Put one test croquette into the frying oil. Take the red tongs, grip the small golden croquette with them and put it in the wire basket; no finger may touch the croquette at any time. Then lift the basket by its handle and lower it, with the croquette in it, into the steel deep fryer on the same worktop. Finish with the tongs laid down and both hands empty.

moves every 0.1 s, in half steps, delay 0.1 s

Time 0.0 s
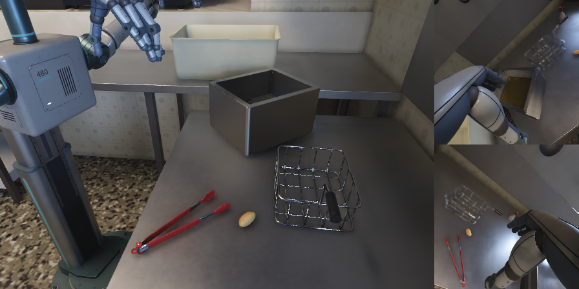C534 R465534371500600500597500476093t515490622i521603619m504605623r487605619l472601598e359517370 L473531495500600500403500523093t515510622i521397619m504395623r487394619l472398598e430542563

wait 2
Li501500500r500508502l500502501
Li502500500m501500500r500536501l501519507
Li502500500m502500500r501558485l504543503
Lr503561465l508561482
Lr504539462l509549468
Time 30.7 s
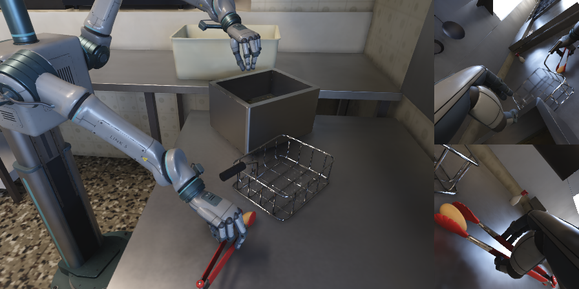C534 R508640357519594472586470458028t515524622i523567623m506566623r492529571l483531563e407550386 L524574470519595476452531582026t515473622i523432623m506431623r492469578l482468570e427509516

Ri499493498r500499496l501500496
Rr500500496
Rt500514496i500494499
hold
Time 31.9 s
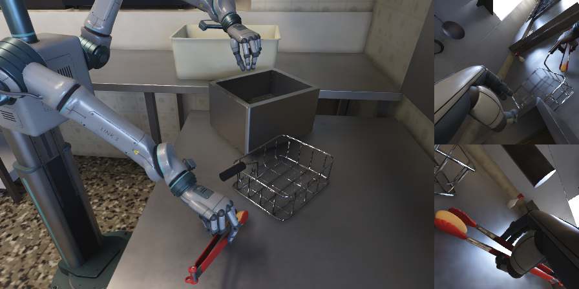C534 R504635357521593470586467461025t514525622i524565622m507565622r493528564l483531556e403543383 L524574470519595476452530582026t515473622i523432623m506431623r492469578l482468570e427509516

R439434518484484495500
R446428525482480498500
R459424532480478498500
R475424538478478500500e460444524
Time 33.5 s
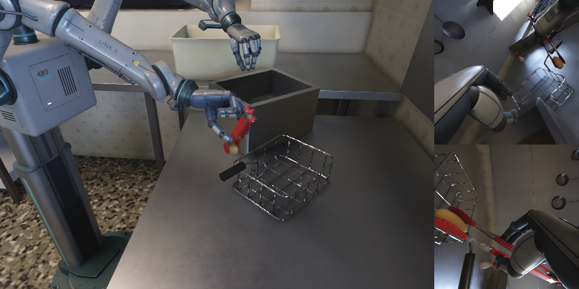C534 R516589394547566441588472539025t514525622i524565622m507565622r493528564l483531556e396520410 L524574470519595476452531582026t515473622i523432623m506431623r492469578l482468570e426509516

R569530548482478498500e548568480
R564540544484478495500e548576474
R560550539486478495500e544586472
R551564532488478495500e541596470
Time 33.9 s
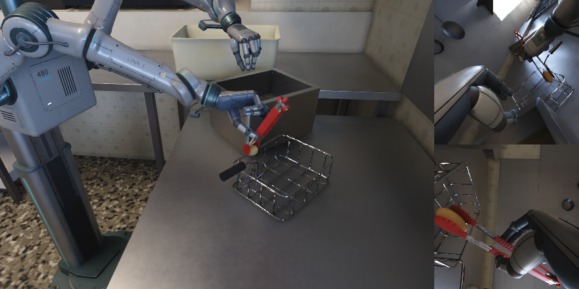C534 R531595405557557441580478556025t514525622i524565622m507564622r493528564l483531556e407534408 L524574470519595476452530582026t515473622i523432623m506431623r492469578l482468570e426508516

R540570522490480495500
R523544510494488497500
hold
R498498498500500498500
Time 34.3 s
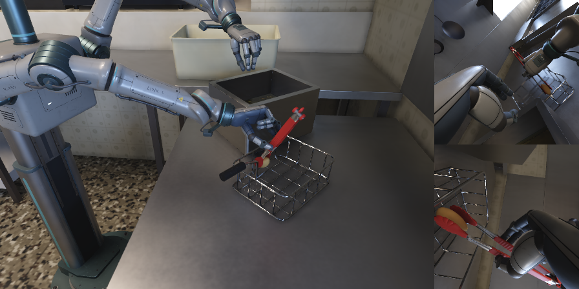C534 R540607411566552445571481568025t515525622i524565622m507564622r493528564l483531556e414551405 L524574470519595476452530582026t515473622i523432623m506431623r492469578l482468570e426509516

hold
hold
hold
hold
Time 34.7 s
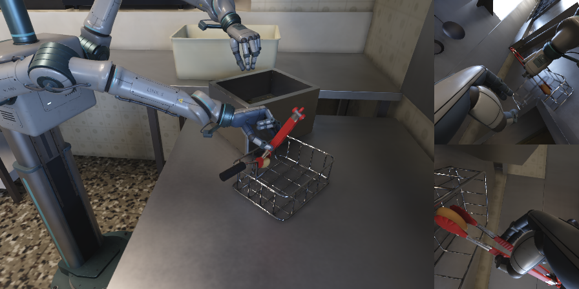C534 R540607411566551445571481568025t515525622i524565622m507564622r493528564l483531556e414552404 L524574470519595476452531582026t515473622i523432623m506431623r492469578l482468570e427509516

hold
hold
hold
hold
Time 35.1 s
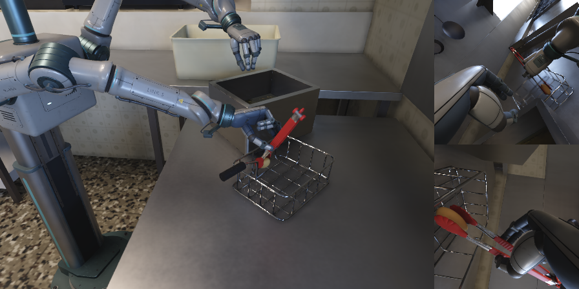C534 R540607411566551445571480568025t515525622i524565622m507564622r493528564l483531556e414552404 L524574470519595476452531582026t515473622i523432623m506431623r492469578l482468570e427509516

R502510500
R502522502
R502528504
R504526502
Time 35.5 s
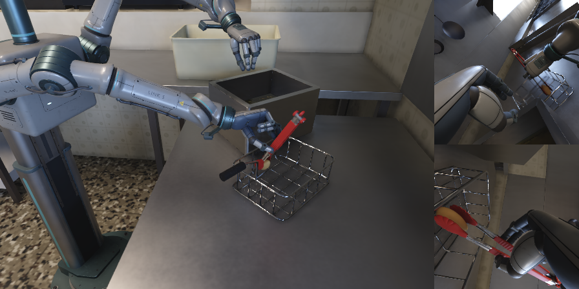C534 R540610411566551445571481568025t515525622i524565622m507564622r493528564l483531556e414554404 L524574470519595476452531582026t515473622i523432623m506431623r492469578l482468570e427509516

R504526502
R502526502
R502526502
R502526500
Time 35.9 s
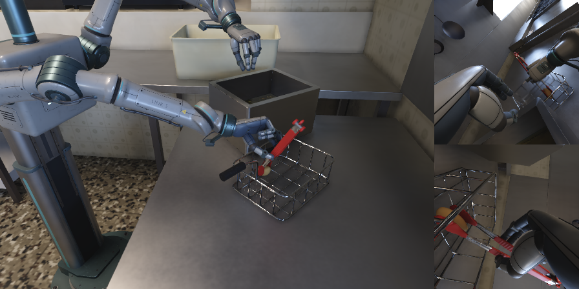C534 R541615411566551445571481568025t515525622i524565622m507564622r493528564l483531556e415559404 L524574470519595476452531582026t515473622i523432623m506431623r492469578l482468570e427509516

R502514500
hold
hold
Rt500514496
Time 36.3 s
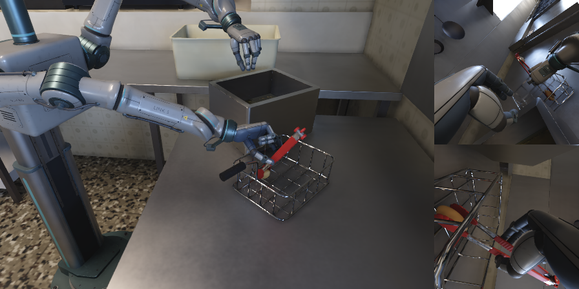C534 R542619411566551445571480568025t515525622i524565622m507564622r493528564l483531556e416562404 L524574470519595476452530582026t515473622i523432623m506431623r492469578l482468570e427509516

Rt499512497i499496499m499495498
Rt499509498i499498500m499496499
Rt499506499i500499500m500498500r499501499l500500501
Rt499504499i500499500r499501500l500500502
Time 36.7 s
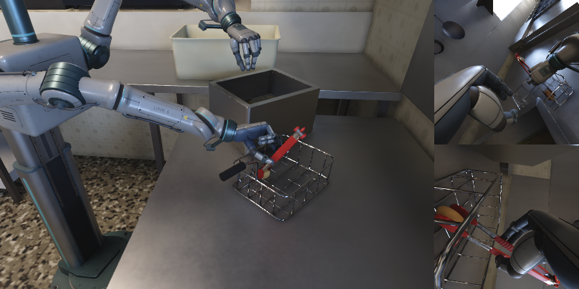C534 R541619411566551445571480568026t514525622i523565622m506565622r493528564l483531556e416562404 L524574470519595476452531582026t515473622i523432623m506431623r492469578l482468570e427509516

Ri500499500m500498500r499501502l501500504
Rt499503499i500500499r500501504l501500505
Rt500502500i500500499m500498499r500501505l501500506
Ri499500500r500501504l500500506
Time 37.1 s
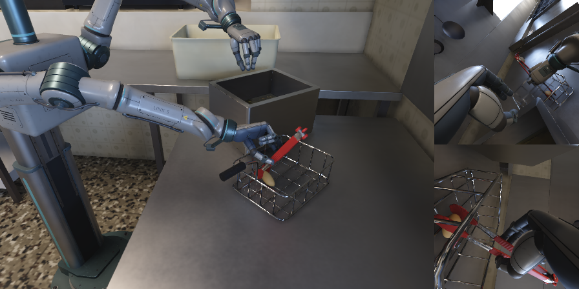C534 R541619411566551445571480568028t514524622i524566623m507566624r492529567l483531559e416562404 L524574470519595476452531582026t515473622i523432623m506431623r492469578l482468570e427509516

Ri500500501m500498499r499500503l500501505
Rr499500502l500501504
Rt500504499i500499500r499500502
Rl501501503
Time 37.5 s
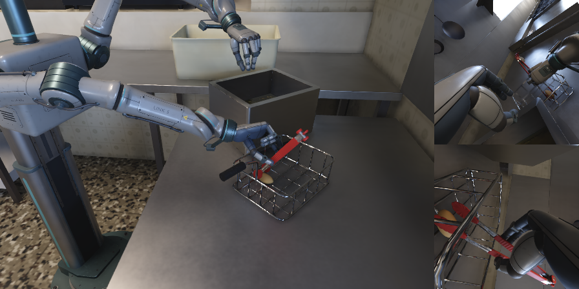C534 R541619411566551445571480568031t514522623i524568623m507567623r492530572l482531565e416562404 L524574470519595476452531582026t515473622i523432623m506431623r492469578l482468570e427509516

Rr500500501
hold
hold
hold
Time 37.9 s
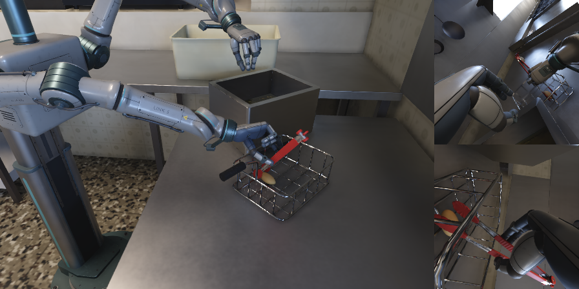C534 R541619411566551445571480568031t514521622i524568623m507567623r491530575l482532567e416562404 L524574470519595476452531582026t515473622i523432623m506431623r492469578l482468570e427509516

hold
R502474496502504500500l500500501
R503448492506508501500t500505499i500498500m499497499
R501436490508512501500l501500500e495456514
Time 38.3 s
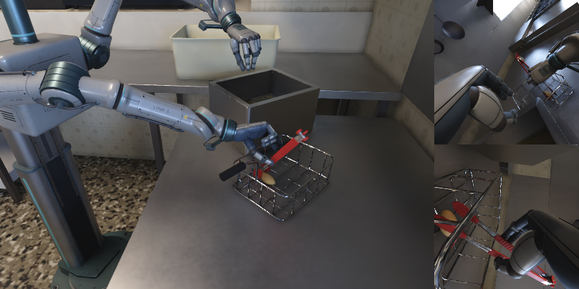C534 R542617411566551445572480567032t514521622i524568623m507567623r491530575l482532567e416561405 L524574470519595476452530582026t515473622i523432623m506431623r492469578l482468570e427509516

R497438488510516503500r500500498e493458511
R492434483514522503500e490456503
R486430477518526502500e486452497
R474442476522526502500
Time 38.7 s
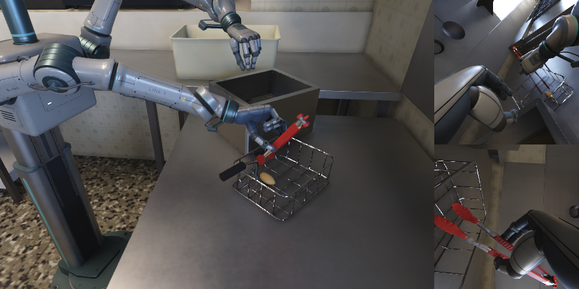C534 R541603408558557442580476556031t514521622i524568623m506567623r492530574l483531566e414551407 L524574470519595476452531582026t515473622i523432623m506431623r492469578l482468570e427508516

R464452479522528502500
R454462482522528502500
R446472483522526500500
R438482481524526500500
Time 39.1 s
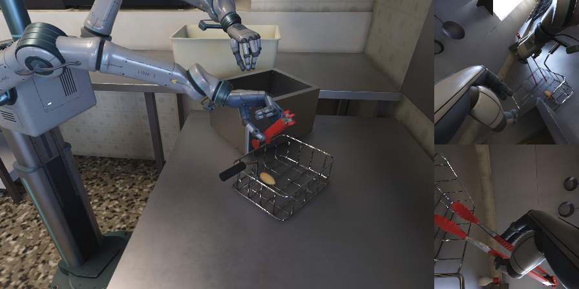C534 R533593403545567442589470534031t514521622i524568623m506567623r492530574l483531566e409540404 L524574470519595476452531582026t515473622i523432623m506431623r492469578l482468570e426509516

R430492482524526500500
R424502483524528500500
R420512483524528500500
R420520481524526502500
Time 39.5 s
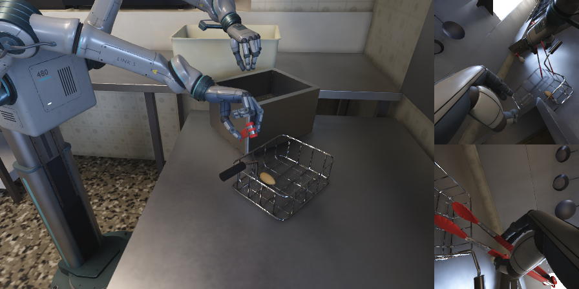C534 R518591399535577447593465510031t514521622i524568623m506567623r492530574l483531566e401528400 L524574470519595476452531582026t515473622i523432623m506431623r492469578l482468570e427509516

R420528479524526502500
R422536477526526502500
R426544477526526504500
R431548474524526504500
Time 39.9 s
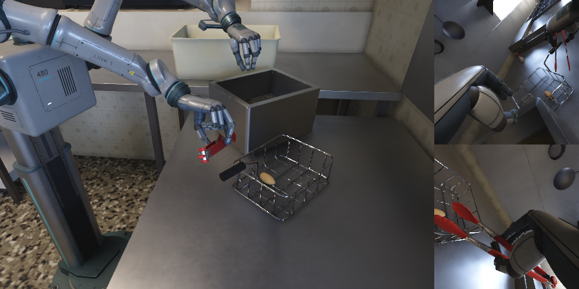C534 R501597395525586456593465485031t514521622i524568623m506567623r492530574l483531566e393520396 L524574470519595476452531582026t515473622i523432623m506431623r492469578l482468570e427509516

R437552474524526504500
R445554471524526504500
R455558470524524504500
R463560467524524504500
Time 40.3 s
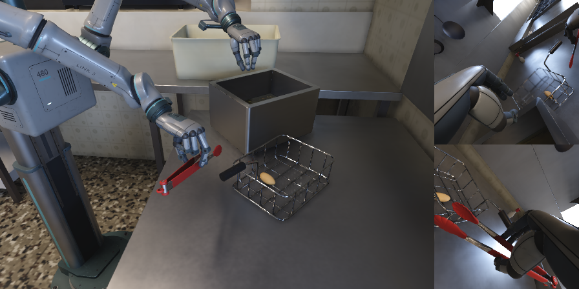C534 R488607391517593468589471464031t514521622i524568623m506567623r492530574l483531566e389519391 L524574470519595476452531582026t515473622i523432623m506431623r492469578l482468570e427509516

R469562465526526504500e505522465
R479564464524526504500e509530463
R489564463522524504500
R499568464522524502500
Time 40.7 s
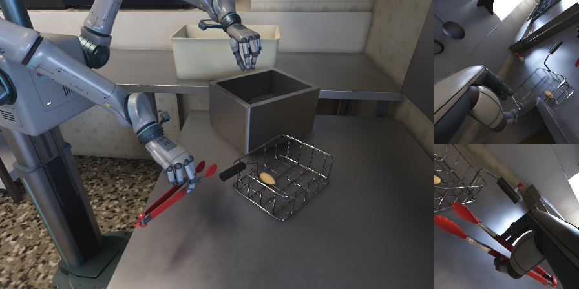C534 R479622383509599486579484441031t514522622i524568623m506567623r492530574l483531566e390524384 L524574470519595476452531582026t515473622i523432623m506431623r492469578l482468570e427508516

R503572466522522502500
R504562476516514501500
R503550488508508499500
R502540496e518530494
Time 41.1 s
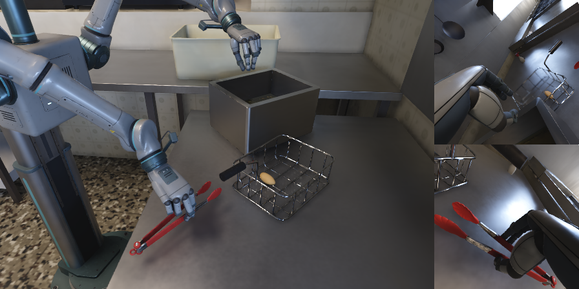C534 R479637376507600500570495428031t514522622i524568623m506567623r492530574l483531566e395533380 L524574470519595476452530582026t515473622i523432623m506431623r492469578l482468570e426509516

R502534500
R500520500
hold
hold
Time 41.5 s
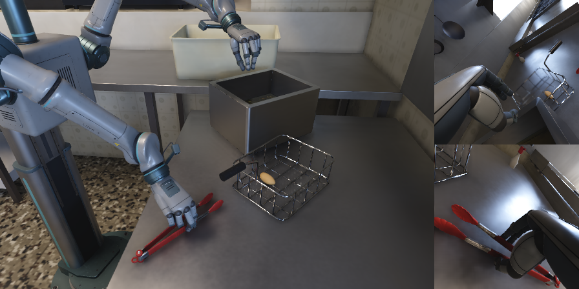C534 R480645376507600501569496427031t514522622i524568623m506567623r492530574l483531566e398538379 L524574470519595476452531582026t515473622i523432623m506431623r492469578l482468570e427508516

hold
hold
R500504500
R500508500
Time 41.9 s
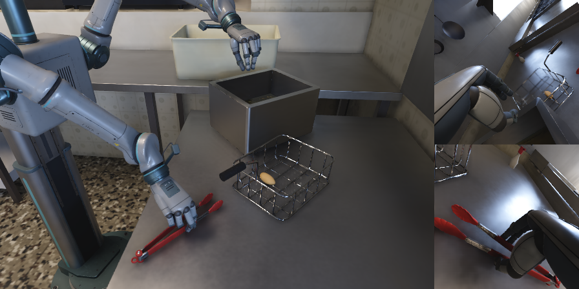C534 R480645376507600501569496427031t514522622i524568623m506567623r492530574l483531566e398538379 L524574470519595476452531582026t515473622i523432623m506431623r492469578l482468570e427508516

R500506500
R500504500
hold
hold
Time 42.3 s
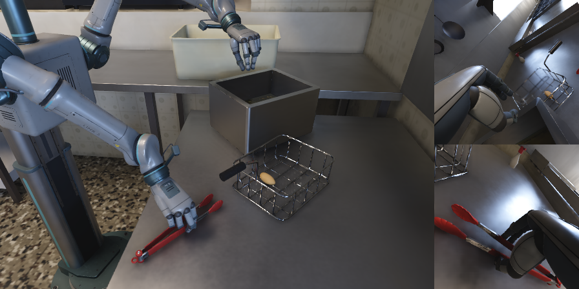C534 R480646376507600501569495427030t514522622i524567623m506567623r492530574l483531566e398538379 L524574470519595476452531582026t515473622i523432623m506431623r492469578l482468570e427508516

Rt500503500
Rt500501500i500499500m500499500r500500499
Rt500499500i500501500m500501500r500499500l500499500
Rt500497500i500503500m500503500r499500500l499500500
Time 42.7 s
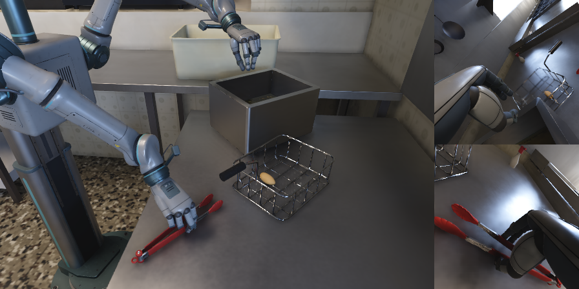C534 R480646376507600501569496427031t514522622i524567623m506567623r492530574l483531566e398538379 L524574470519595476452531582026t515473622i523432623m506431623r492469578l482468570e427508516

Rt500495500i500505500m500505500r500500499l500501500
Rt501484500i500520499m500519499r500501501l500501502
Rt501479499i499524498m500525498r500501503
Rt501482498i499521498m500522498l500501504
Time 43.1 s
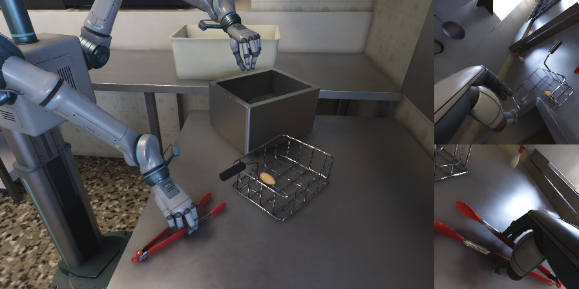C534 R480646376507600501569496427047t514514623i524577624m506575624r492530574l482532566e398538379 L524574470519595476452531582026t515473622i523432623m506431623r492469578l482468570e427508516

Rt500498499i500505499m500506499l500501502
Rt500505500i500496501m500497501r500500501l500501502
Rt500507501
Rm500497501
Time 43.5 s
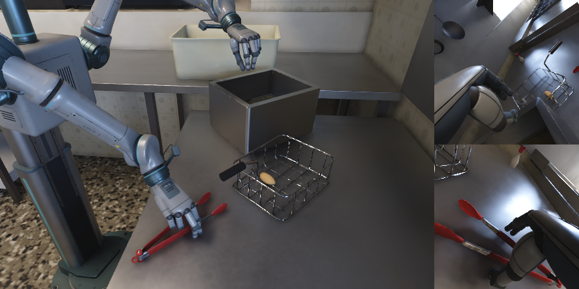C534 R480646376507600501569496427075t515503622i523592622m506592622r491531578l481532569e398538379 L524574470519595476452531582026t515473622i523432623m506431623r492469578l482468570e427508516

hold
hold
hold
hold
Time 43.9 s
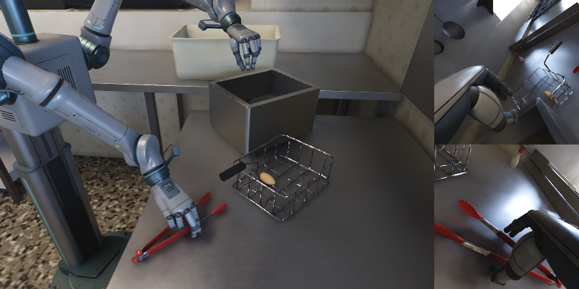C534 R480646376507600501569496427069t515506622i523589623m506589623r491531578l481533570e398538379 L524574470519595476452531582026t515473622i523432623m506431623r492469578l482468570e427508516

hold
hold
Lt504498500i501496500
Lt527485498i502478499m500487503r499498504l500499502
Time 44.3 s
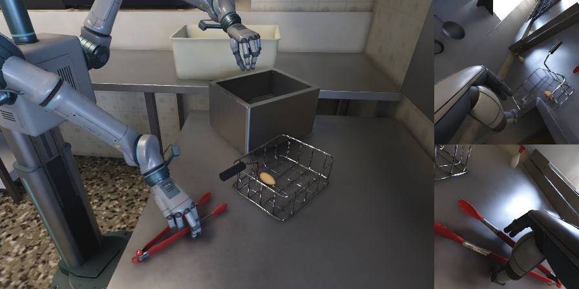C534 R480646376507600501569496427069t515506622i523589623m506589623r491531578l481533570e398538379 L524574470519595476452531582026t515473622i523432623m506431623r492469578l482468570e427508516

Lt546467487i503449488m500462501r496477530l497494514
Lt546450471i502440476m499435487r490431538l488464531
Lt522442459i501452472m498439478r492403515l480428520
Lt495450461r495414486l482422496
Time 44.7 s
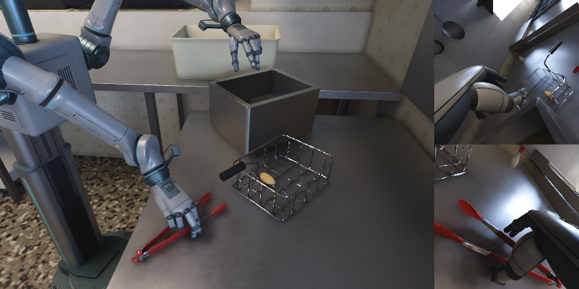C534 R480646376507600501569496427069t515506622i523589623m506589623r491531578l481533570e398538379 L524574470519595476452531582040t560445612i526386614m507395624r488446609l479459587e427508516

Lt487471477i500490490l488450485
Lt491490492i500499498
Lt498499500i499512509m500506504r500499499l499498498
Lt503503503i498531516m500524512r501515511l501506505
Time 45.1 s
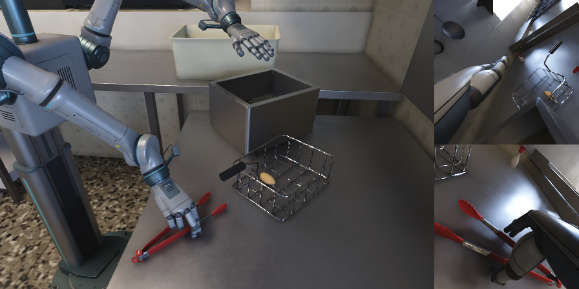C534 R480646376507600501569496427069t515506622i523589623m506589623r491531578l481533570e398538379 L524574470519595476452531582024t558398574i526361594m505356604r483361596l460385587e427508516

Lt505505504i498540513m500539513r503535517l504520510
Lt505505504i498536506m500538508r503541513l506531509
Lt504504503m500528501r502534505l505530505
Li499510499l503518501
